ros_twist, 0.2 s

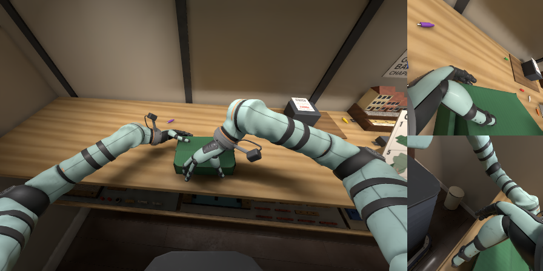R 345 -3 984, -25 0 -97, -7 100 2, 81, tips 13 -10 103, 18 89 104, 3 89 106. L 535 58 934, -17 -97 -18, -81 4 58, 72, tips 13 3 104, 17 -81 105, 3 -81 105. Base. Head 0 39. Camera 148 0 1362, 68 0 -73, 0 -100 0

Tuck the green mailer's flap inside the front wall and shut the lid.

right_twist: {linear: {x: 0.028, y: 0.003, z: -0.029}, angular: {x: 0.02, y: 0.03, z: -0.02}}
right_gripper: {position: 0.080}
right_thumb: {thumb_x: 0.000, thumb_y: 0.000, thumb_z: 0.000}
right_index: {index_x: 0.000, index_y: 0.000, index_z: 0.000}
right_middle: {middle_x: 0.000, middle_y: 0.000, middle_z: 0.000}
left_twist: {linear: {x: 0.001, y: -0.007, z: 0.003}, angular: {x: 0.00, y: 0.06, z: -0.05}}
left_gripper: {position: 0.072}
left_thumb: {thumb_x: 0.000, thumb_y: 0.000, thumb_z: 0.000}
left_index: {index_x: 0.000, index_y: 0.000, index_z: 0.000}
left_middle: {middle_x: 0.000, middle_y: 0.000, middle_z: 0.000}
cmd_vel: {linear: {x: 0.000, y: 0.000}, angular: {z: 0.00}}
head: {pan: 0.00, tilt: 0.00}
